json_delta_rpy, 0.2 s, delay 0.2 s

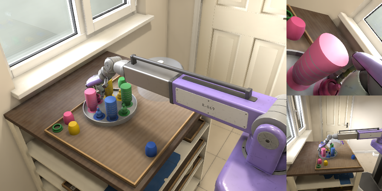R 852 -48 53, 5 -8 -100, 94 34 2, 36, tips 15 20 122, 21 70 123, 4 70 123, -12 64 119, -28 66 107. Base. Camera 37 669 856, 47 -64 -61, -82 -57 -3

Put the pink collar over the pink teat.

{"arm": {"grip": 0.22}}
